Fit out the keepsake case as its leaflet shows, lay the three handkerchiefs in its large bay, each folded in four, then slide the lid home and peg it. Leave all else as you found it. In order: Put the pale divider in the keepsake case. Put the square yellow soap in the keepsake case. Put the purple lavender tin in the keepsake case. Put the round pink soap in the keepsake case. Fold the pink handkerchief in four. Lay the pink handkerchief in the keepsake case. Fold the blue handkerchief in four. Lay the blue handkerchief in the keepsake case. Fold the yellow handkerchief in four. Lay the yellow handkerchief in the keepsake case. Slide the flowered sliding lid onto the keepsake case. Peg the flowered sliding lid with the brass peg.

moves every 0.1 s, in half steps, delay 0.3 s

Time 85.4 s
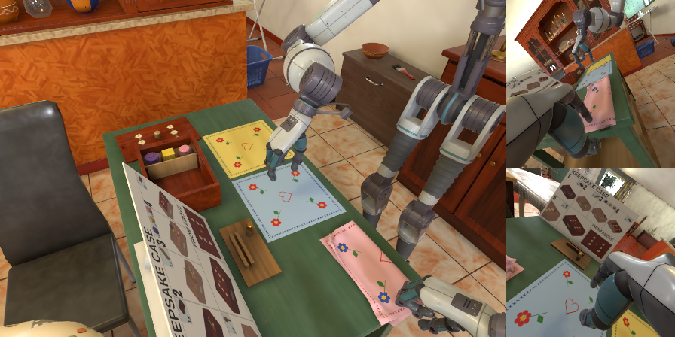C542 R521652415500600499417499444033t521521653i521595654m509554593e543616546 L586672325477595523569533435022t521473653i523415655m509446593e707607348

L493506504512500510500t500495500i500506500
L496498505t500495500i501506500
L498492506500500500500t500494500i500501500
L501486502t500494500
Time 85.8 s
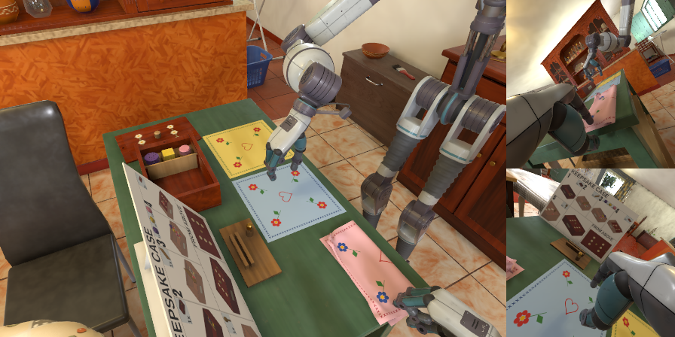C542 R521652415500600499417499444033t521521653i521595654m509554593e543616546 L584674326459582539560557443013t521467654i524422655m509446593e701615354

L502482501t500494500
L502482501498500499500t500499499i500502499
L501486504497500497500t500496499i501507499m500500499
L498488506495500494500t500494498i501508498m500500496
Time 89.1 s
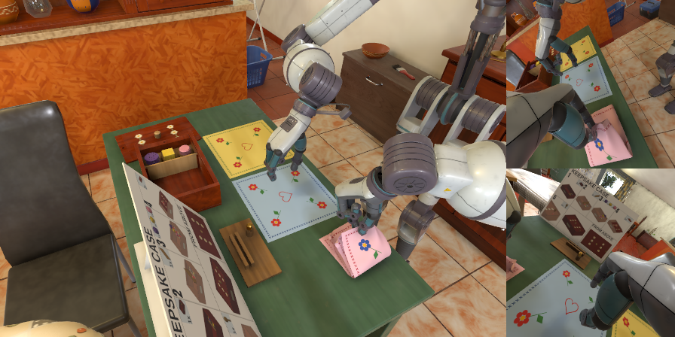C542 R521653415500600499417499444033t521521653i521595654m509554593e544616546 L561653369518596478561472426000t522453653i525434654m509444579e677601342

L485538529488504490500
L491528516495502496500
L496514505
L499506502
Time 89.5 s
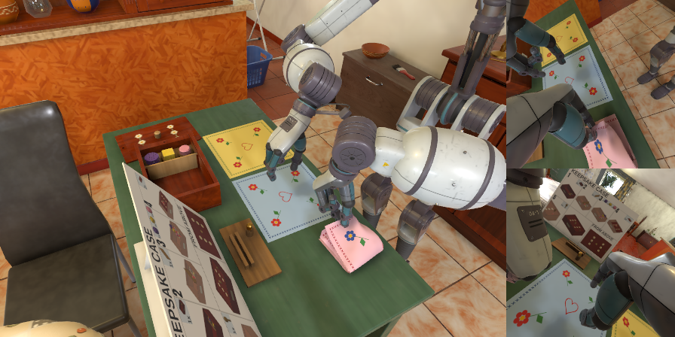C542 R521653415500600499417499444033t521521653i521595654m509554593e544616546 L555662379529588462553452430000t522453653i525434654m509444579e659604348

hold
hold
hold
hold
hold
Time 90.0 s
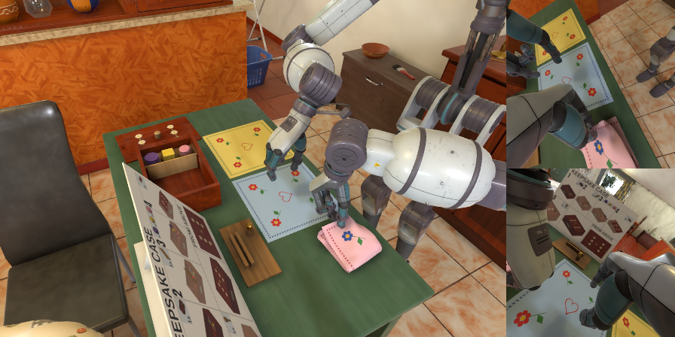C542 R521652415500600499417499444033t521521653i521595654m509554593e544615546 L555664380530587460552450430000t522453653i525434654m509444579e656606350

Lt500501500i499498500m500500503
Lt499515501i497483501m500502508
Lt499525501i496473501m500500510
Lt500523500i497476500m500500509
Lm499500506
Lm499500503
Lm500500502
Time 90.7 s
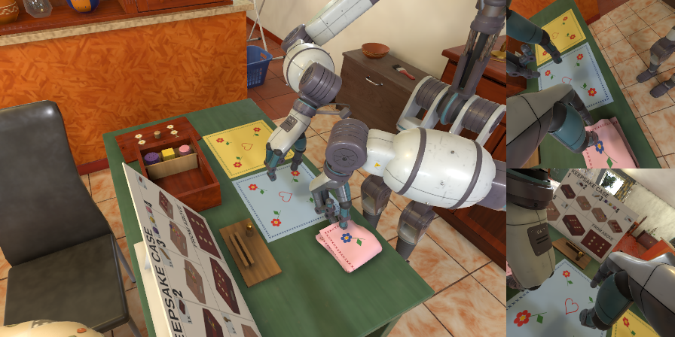C542 R521652415500600499417499444033t521521653i521595654m509554593e544615546 L555664380530587460552451430021t521471654i522413655m509445588e656606350

hold
hold
hold
hold
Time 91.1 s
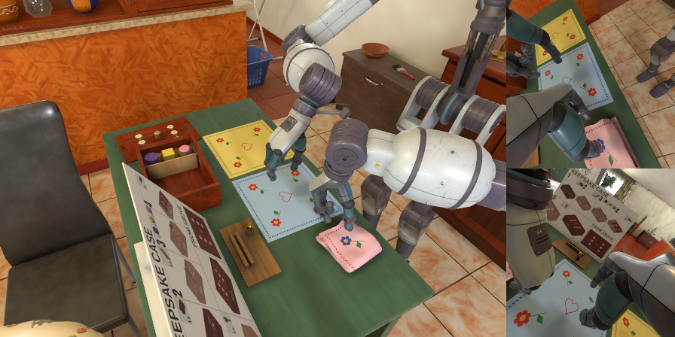C542 R521652415500600499417499444033t521521653i521595654m509554593e544615546 L555664380530587460552451430033t521479653i521405654m509446593e656606350

hold
L498500506505500504500
L496500513512500510500
L491500523522500517500
L490498528533500524500
L488486528539498530500
L495470517542496533500
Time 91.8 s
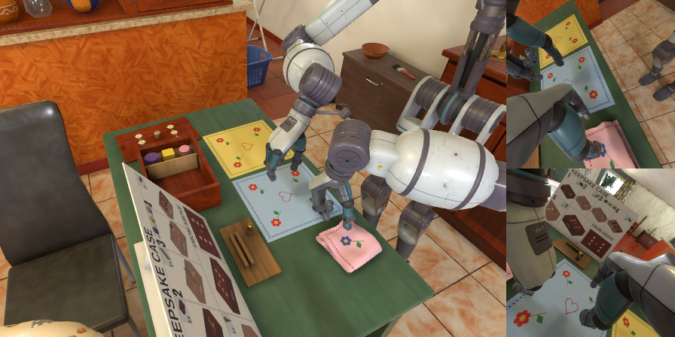C542 R521652415500600499417499444033t521521653i521595654m509554593e544615546 L554664382526590465554456428033t521479653i521405654m509446593e657606350

L520452483532486528500
R502500499 L549444445520472518500
R513500491 L569456418510456509500e623474465
R526502482 L578476410505446506500
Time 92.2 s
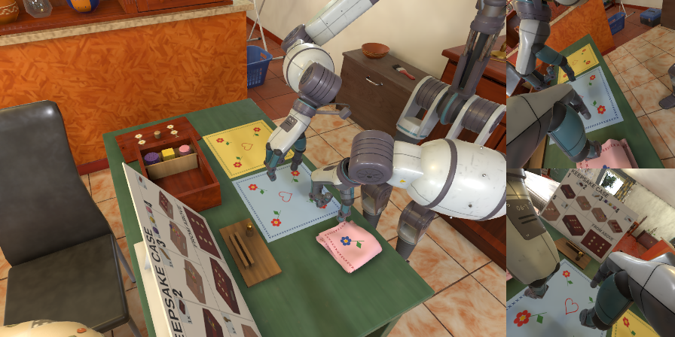C542 R521653415500600499417499444033t521521653i521595654m509554593e544616546 L552659387506600492563490423033t521479653i521405654m509446593e672611350

R550504464502498499500 L581492407501440502500
R569502449503496497500 L579492406501438502500
R591502430505496497500e520530416 L579492406501438502500
R603506424506496495500e526532403 L579492406499438502500
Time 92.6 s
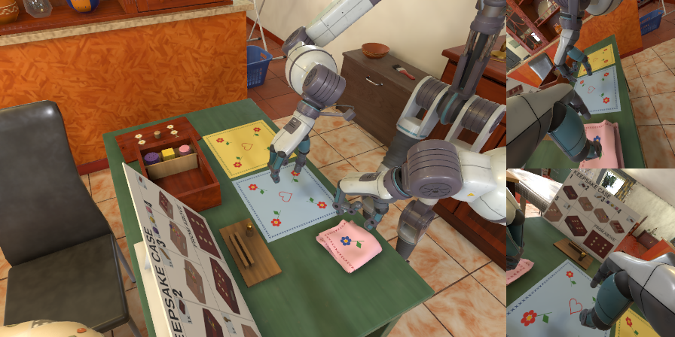C542 R526653411501600499417500444033t521521653i521595654m509554593e545618542 L566653370502600497586497448033t521479653i521405654m509446593e697606345

R611504418506496495500e532532397 L579492406499438502500
R611506418506496495500e538532397 L579494408499440502500
R611504418503496497500e543526396 L572494415499444502500
R608508421504496495500e545522401 L565494425499450502500
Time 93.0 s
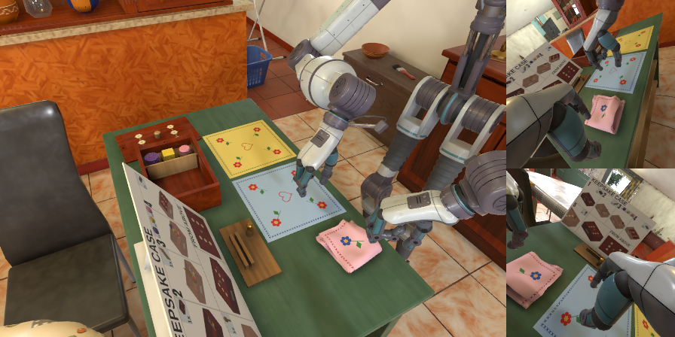C542 R546654397504600502419505442033t521521653i521595654m509554593e550624524 L582651351502600499599498490033t521479653i521405654m509446593e720598344

R595520432504496495500e545520415 L547496445499462502500
R577530443e542516435 L531496465498476501500
R550534463502498499500 L513500485498488499500
R526526481
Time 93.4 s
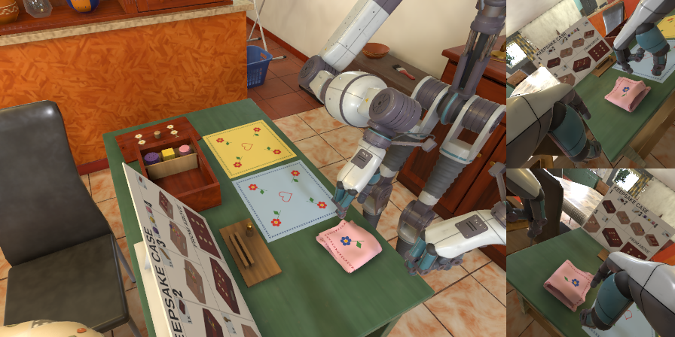C542 R566655383507600505420508440033t521521653i521595654m509554593e557628509 L594650337500600500598500522033t521479653i521405654m509446593e733592346

R508516494
hold
hold
L501500498
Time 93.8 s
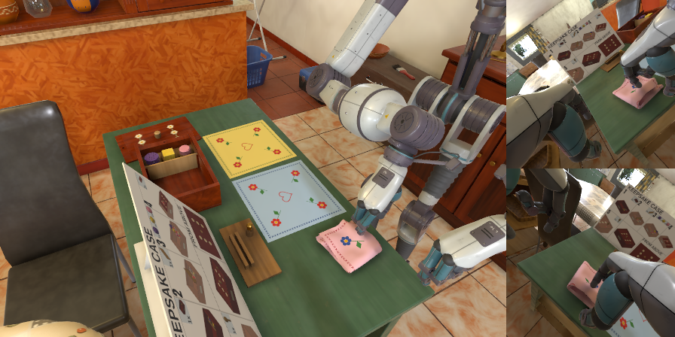C542 R575661376508599507421510439033t521521653i521595654m509554593e563631499 L597650334500600500596500529033t521479653i521405654m509446593e737591347

hold
R498506501
R494518507
R491528508
R494534507
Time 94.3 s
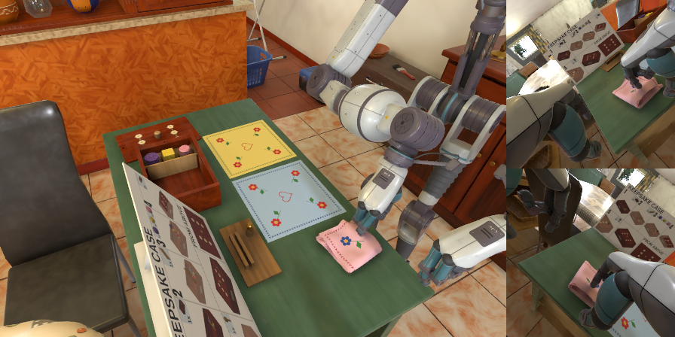C542 R575661376508600506421510439033t521521653i521595654m509554593e564631499 L597650334500600500596500529033t521479653i521405654m509446593e737591347

R498532501
R499530502
R500520500
hold
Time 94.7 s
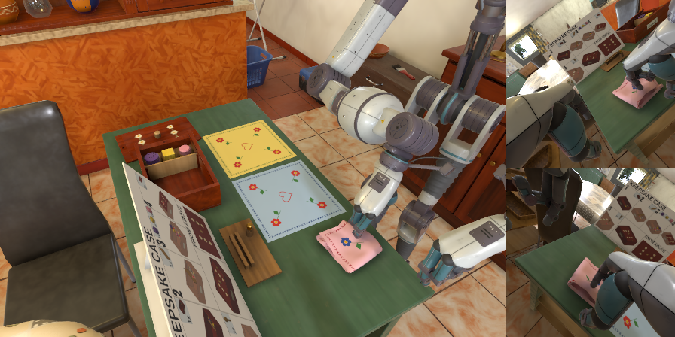C542 R574666377508600506421510439033t521521653i521595654m509554593e564632501 L597650334500600500596500529033t521479653i521405654m509446593e736591347

R500504500
hold
hold
hold
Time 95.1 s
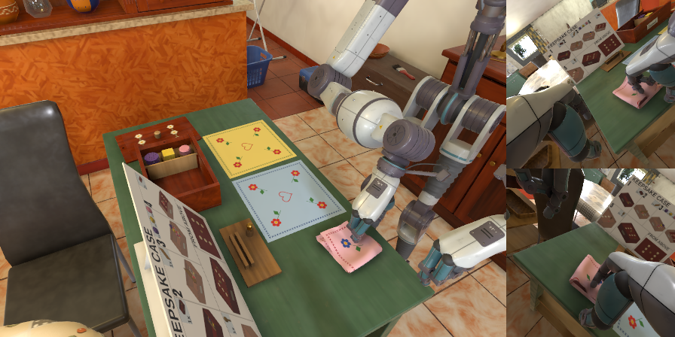C542 R574670377508600506421510439033t521521653i521595654m509554593e565633502 L597650334500600499596500529033t521479653i521405654m509446593e737591347

L500500500
hold
R501504502
R507504504i500501501
R516504509
R525504514
R531504515
R532504518i501497499
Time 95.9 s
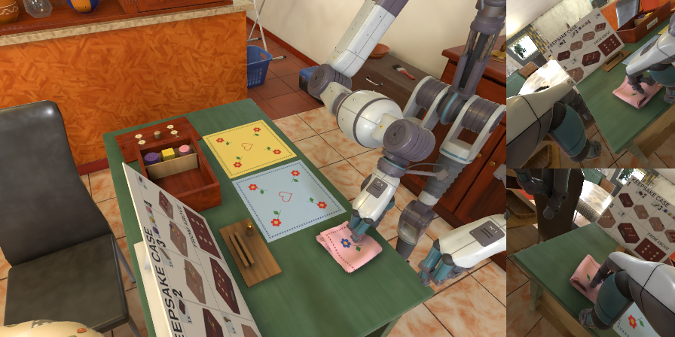C542 R574670377507600506421509439034t521521653i521595655m509554593e565633503 L597650334500600500596500529033t521479653i521405654m509446593e737591347

R532504518i501496499
R532504518
R533502516i500498500
R528502512
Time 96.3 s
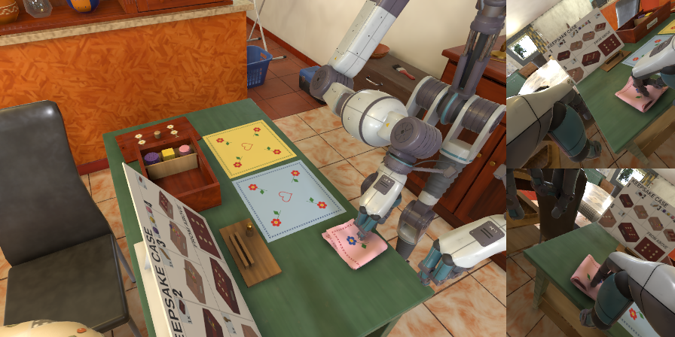C542 R579670380507600505421509439034t521521653i521597655m509554593e568634505 L597650334500600500596500529033t521479653i521405654m509446593e737591347

R520504510501500498500
hold
hold
hold
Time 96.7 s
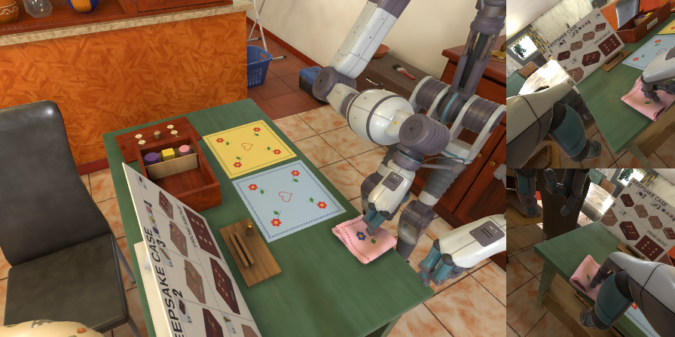C542 R586670383507600506421509439033t522521653i521594654m509554593e571636507 L597650334500600500596500529033t521479653i521405654m509446593e737591347

hold
R504510501486500519500t500502500i501497500
R506516500470500539500t500505500i501495500e503506538
R508518500463500550500e506508545
R507516498464498546500t499504500i500496500e508506538
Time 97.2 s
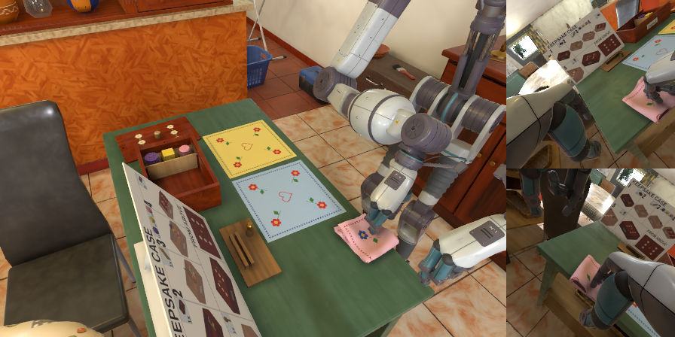C542 R586670383508600505421509439033t522521653i521594654m509554593e571636507 L597650334500600500596500529033t521479653i521405654m509446593e737591347

R506516495467498541500t500503500i500496500e513508529
R504516493470500537500t500503500i500496500e513506520
R503516490474500532500t500504500i500496500e512506510
R503514488477500529500t500504500i500496500e510504503
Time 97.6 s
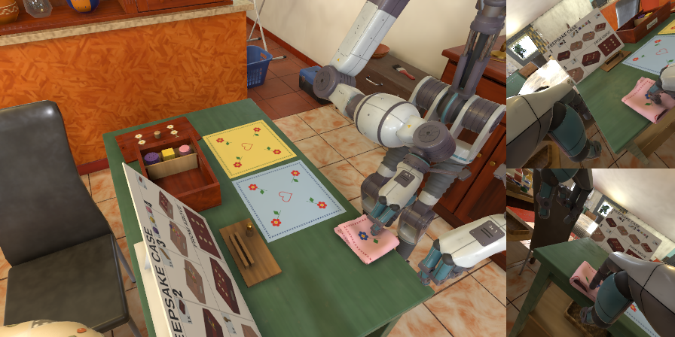C542 R586673382476595481425469442025t521526653i522589654m509554593e573638516 L597649334500600499596500529033t521479653i521405654m509446593e737591347

R500510492484498518500t500504500
R497502495491500510500t500504500i501496500
R495494496497500503500t500504500
R499488498t500504500i501496500
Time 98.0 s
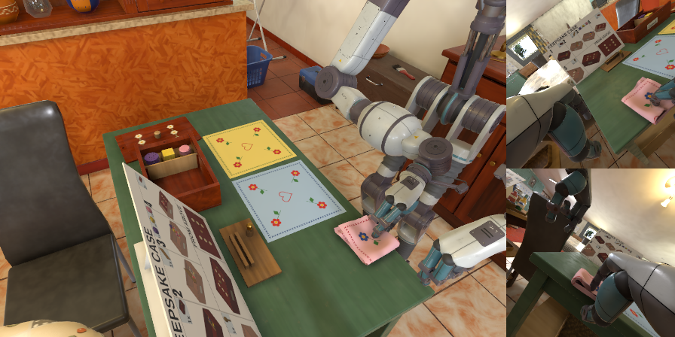C542 R586675379456583466434444449019t522530653i523585655m509554593e575639516 L597650334500600500596500529033t521479653i521405654m509446593e737591347

R500482500t500504500i500496500
R501482502t500504500
R499484502501500498500t500504500i500496500
R496486499503500497500t499504500i500496500
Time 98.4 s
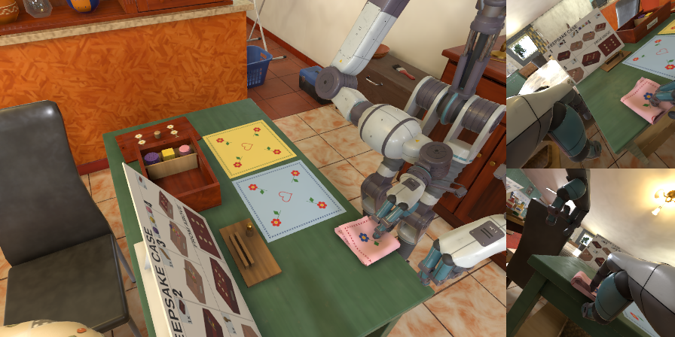C542 R585673379454581464436442450013t522534653i524581655m509554593e575639516 L597650334500600500596500529033t521479653i521405654m509446593e737591347

R492488498504500495500t499504500i500496500
R494490498504500493500t500504500i501496500
R494494498506500493500t500504500i500496500
R495494496506500493500t500504500i500496500
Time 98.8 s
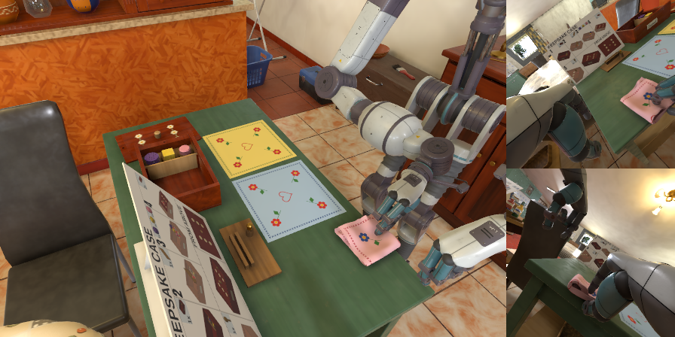C542 R585670379455582465435443450006t522539653i524576655m509554593e574639517 L597650334500600500596500529033t521479653i521405654m509446593e737591347

R495494496506500493500t500504500i500496500
R497496497504500495500t500504500i501496500
R496498499t500505500i501495500
Rt500505500i501496500
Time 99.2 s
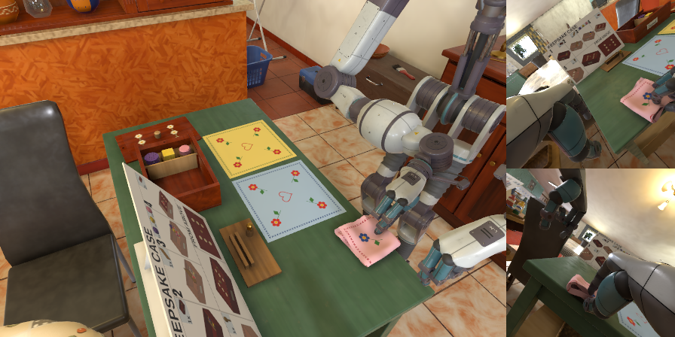C542 R584669379459586468432448448000t521544653i524571655m509554593e573638516 L597650334500600500596500529033t521479653i521405654m509446593e737591347

Rt500505500i501495500
Rt500506500i501494499
Rt500506499i500495499
Rt500509497i500492498m500500499
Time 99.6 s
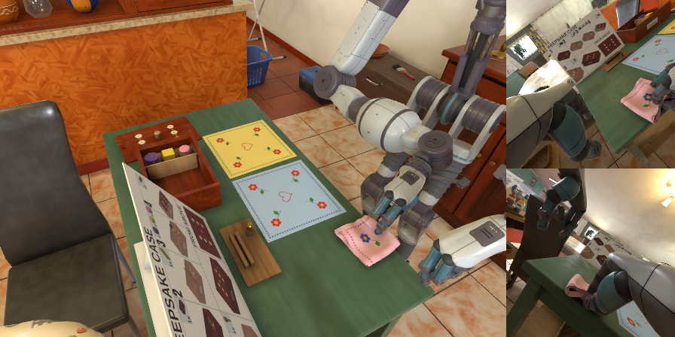C542 R583668378461587469431450447000t522548654i525568656m509554593e573638516 L597650334500600500596500529033t521479653i521405654m509446593e737591347

Rt501514495i502487496m500499496
Rt502518494i503484494
Ri503484495m500500496
Rm500500496
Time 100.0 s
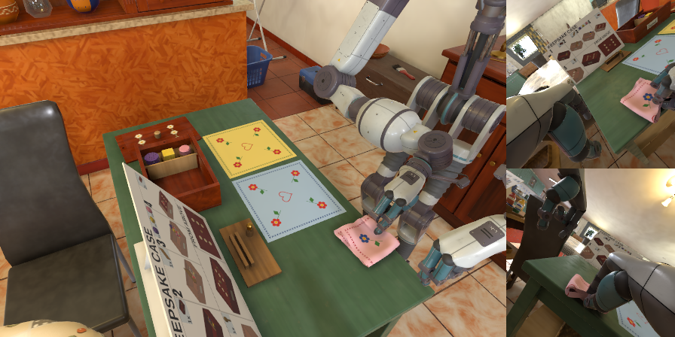C542 R583668378461587469431450447000t521548655i525568656m509554593e573638516 L597650334500600500596500529033t521479653i521405654m509446593e737591347

Rm500500496
Rm500500496
Rm500500496
Rm500500496
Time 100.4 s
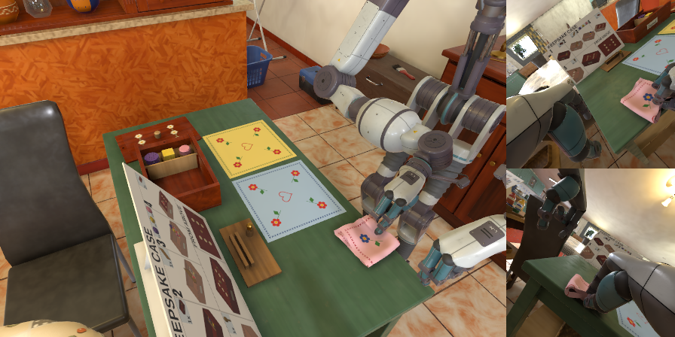C542 R583668378461587469431450447000t522548655i526567656m509554587e573638516 L597650334500600500596500529033t521479653i521405654m509446593e737591347

Rm500500496
Rm500501497
Rm500501498
Rm500502498
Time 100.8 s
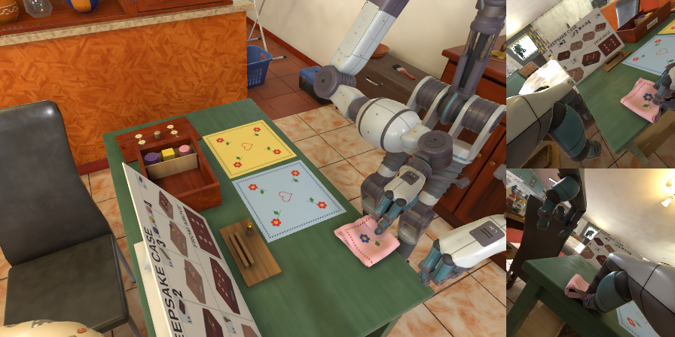C542 R583668378461587469431450447000t522548655i526567656m509554582e573638516 L597650334500600500596500529033t521479653i521405654m509446593e737591347

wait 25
R497488497502500499500e490496493
R490474493506500495500e485492487
R477446487509500490500e477486479
R465426484513500485500e473482469
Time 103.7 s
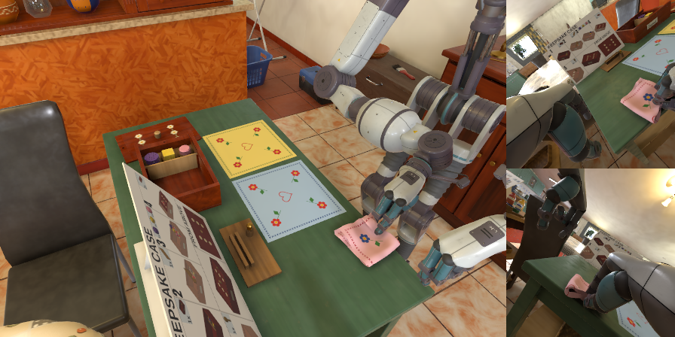C542 R583668378461587469431450447000t522548655i526567656m509556578e573638516 L597650334500600500596500529033t521479653i521405654m509446593e737591347

R456404479513500483500e464478458
R452398480516500482500e462474452
R439398489515500484500e456468458
R424404503513500485500e449464475
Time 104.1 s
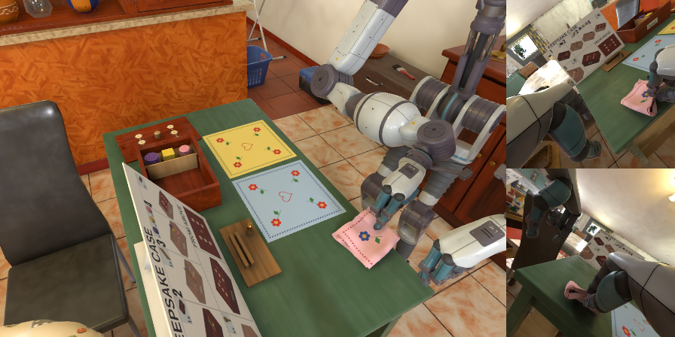C542 R578657376468591475428459444000t522548655i526567656m509556578e567635510 L597649334500600499596500529033t521479653i521405654m509446593e737591347

R408420523509502490500e443464504
R398432537506502493500e438464526
R389440547506500495500e437460544
R387444551503500497500e441460554
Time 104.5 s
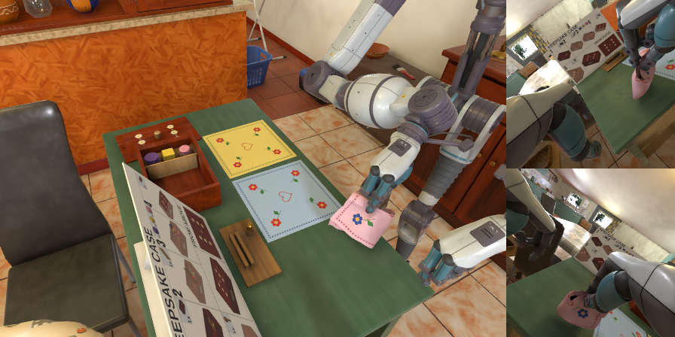C542 R568640375477596483424472441000t522548655i526567656m509556578e560630504 L597650334500600500596500529033t521479653i521405654m509446593e737591347

R386450550503502497500e444460557
R388458549e450460556
R383466543501504498500e455460556
R382476541501506498500e462462553
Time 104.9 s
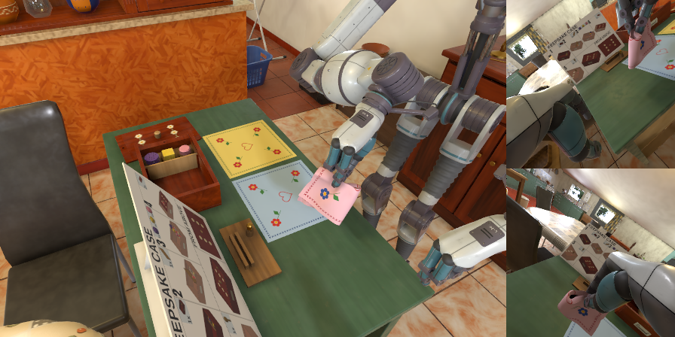C542 R546627384481597486423477440000t522548655i526567656m509556578e548622512 L597649334500600500596500529033t521479653i521405654m509446593e737591347

R381488538501508498500e468466547
R379492536500508500500
R380498532499508502500
R380502532499510502500
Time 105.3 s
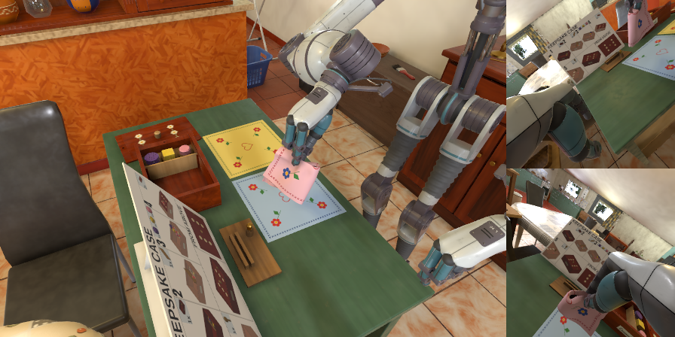C542 R523620393483598488421479442000t522548655i526567656m509556578e539614523 L597650334500600500596500529033t521479653i521405654m509446593e737591347

R381504530499510502500
R378504532500510500500e479472523
R381502530500510500500e478470519
R378502532499510502500e479472515
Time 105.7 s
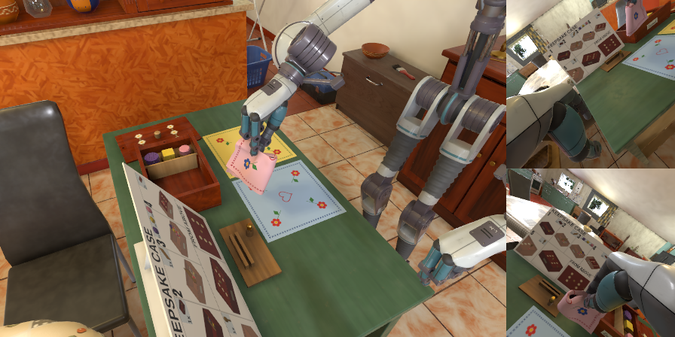C542 R499619400482598489418479446000t522548655i526567656m509556578e534609530 L597650334500600500596500529033t521479653i521405654m509446593e737591347

R381504530499510502500e483478508
R383504531499510502500e484480504
R390500527499510502500e484480499
R404502524499508502500e487482496
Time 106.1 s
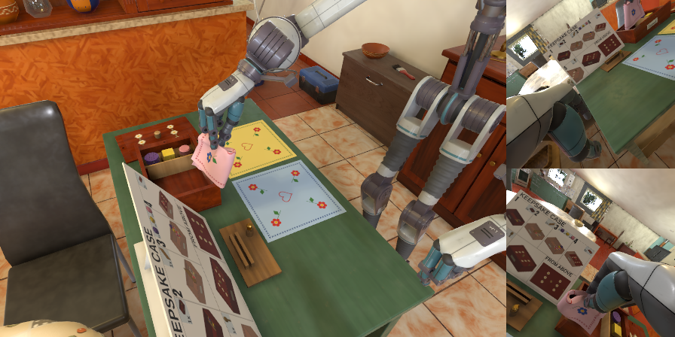C542 R475620406482598491415480452000t522548655i526567656m509556578e529603534 L597649334500600499596500529033t521479653i521405654m509446593e737591347

R430504517499506502500e491488495
R457500511e496492499
R482500503499502502500e498498499
R496500501
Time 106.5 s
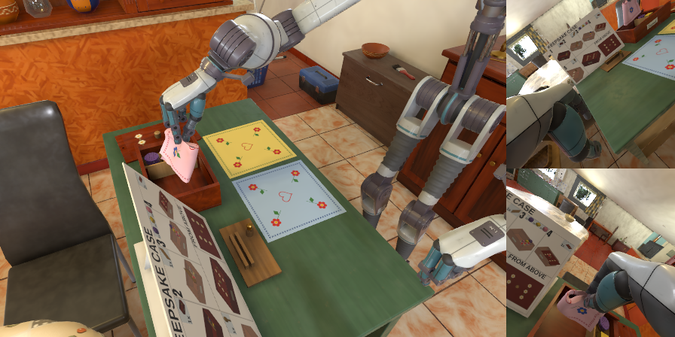C542 R451621412482598492412480458000t522548655i526567656m509556578e526598534 L597650334500600500596500529033t521479653i521405654m509446593e737591347

hold
hold
hold
hold
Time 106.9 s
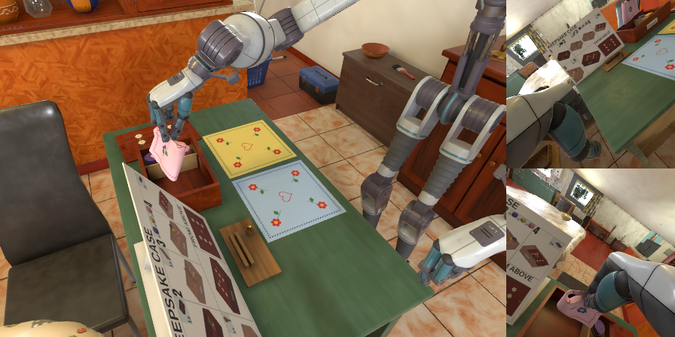C542 R447621413481598492411479459000t522548655i526567656m509556578e525598534 L597650334500600500596500529033t521479653i521405654m509446593e737591346

hold
hold
hold
hold
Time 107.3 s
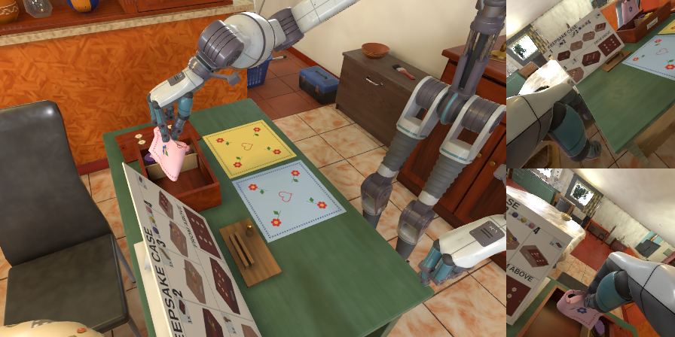C542 R447621413481598492411479459000t522548655i526567656m509556578e525598534 L597650334500600500596500529033t521479653i521405654m509446593e737591346

hold
hold
hold
hold
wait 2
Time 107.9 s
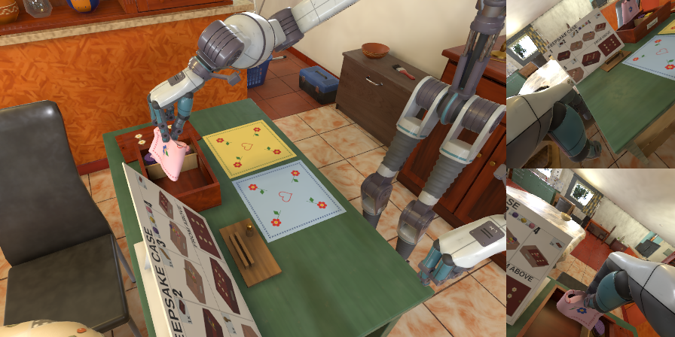C542 R447621413481598492411479459000t522548655i526567656m509556578e525598533 L597650334500600500596500529033t521479653i521405654m509446593e737591346

hold
hold
hold
hold
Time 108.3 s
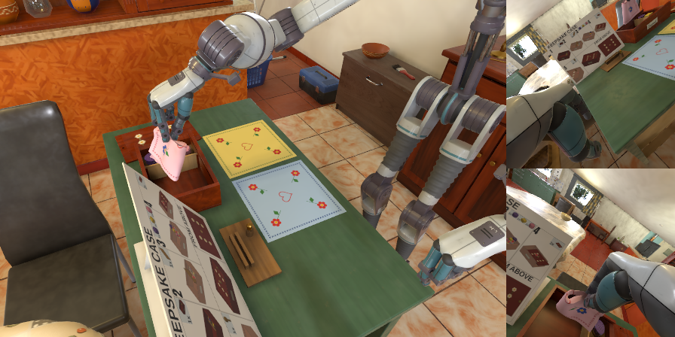C542 R447621413481598492411479459000t522548655i526567656m509556578e525598533 L597650334500600500596500529033t521479653i521405654m509446593e737591346

hold
hold
hold
hold
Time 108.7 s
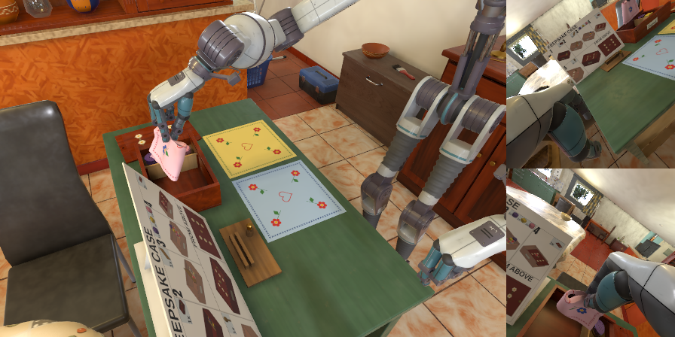C542 R447621413481598492411479459000t522548655i526567656m509556578e525598533 L597650334500600500596500529033t521479653i521405654m509446593e737591346

hold
R497512497
R491528495498500501500
R484552489497500503500
R479568488496500505500
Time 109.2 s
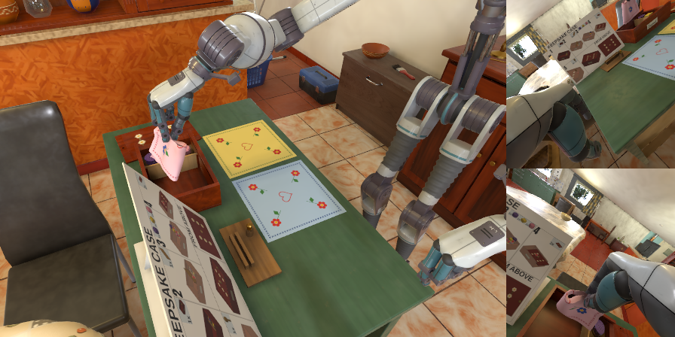C542 R447621413481598492411479459000t522548655i526567656m509556578e525598533 L597650334500600500596500529033t521479653i521405654m509446593e737591346

R477576487496500507500
R477572487495500509500e517522490
R478566489495500511500
R483562493495500511500
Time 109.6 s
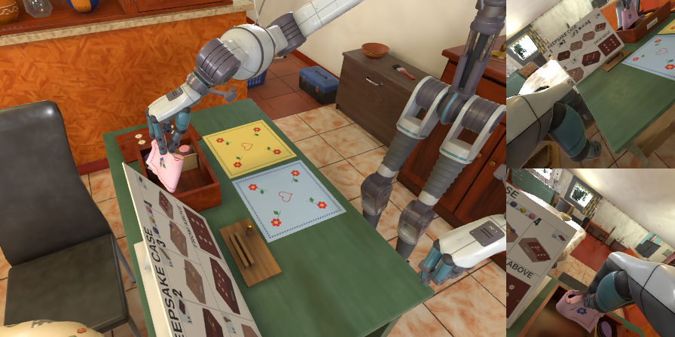C542 R444632411479597491412477459000t522548655i526567656m509556578e527601532 L597650334500600500596500529033t521479653i521405654m509446593e737591346

R506562502492500512500
R526554510492500514500
R541548518494500515500
R544538521495500511500e535532539
